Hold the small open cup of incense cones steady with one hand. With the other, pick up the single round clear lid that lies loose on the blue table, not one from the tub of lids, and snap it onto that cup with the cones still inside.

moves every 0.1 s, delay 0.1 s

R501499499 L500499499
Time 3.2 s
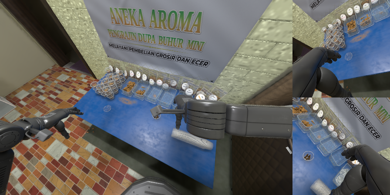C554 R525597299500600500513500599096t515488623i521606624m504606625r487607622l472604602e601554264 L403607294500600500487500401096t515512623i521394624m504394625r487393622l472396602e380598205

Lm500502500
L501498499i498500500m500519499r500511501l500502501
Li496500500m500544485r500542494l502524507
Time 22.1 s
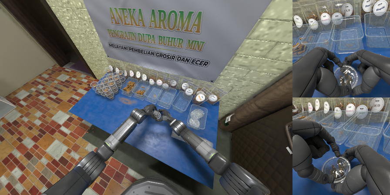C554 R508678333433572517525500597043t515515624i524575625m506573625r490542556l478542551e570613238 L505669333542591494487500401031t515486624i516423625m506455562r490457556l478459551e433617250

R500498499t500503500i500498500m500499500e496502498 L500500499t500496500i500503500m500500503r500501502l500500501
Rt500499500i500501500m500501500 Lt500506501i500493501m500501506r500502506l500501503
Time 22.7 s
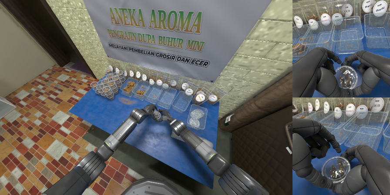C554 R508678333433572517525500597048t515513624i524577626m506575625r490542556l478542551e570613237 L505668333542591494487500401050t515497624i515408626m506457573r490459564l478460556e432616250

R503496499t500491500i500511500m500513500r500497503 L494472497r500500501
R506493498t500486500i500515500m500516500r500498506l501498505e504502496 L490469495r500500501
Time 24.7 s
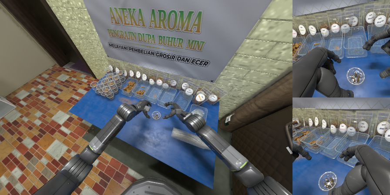C554 R521650329433572517525500597082t515498625i524595626m506595625r490540566l479539559e588610229 L494647328542591494487500401052t515499624i515407626m506457574r490460566l478461560e419615247

hold
hold
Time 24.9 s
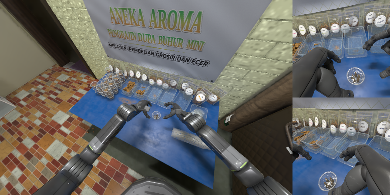C554 R521650329433572517525500597082t515498625i524595626m506595625r490540566l479539559e588610229 L494647328542591494487500401052t515499624i515407626m506457574r490460566l478461560e419615247

done
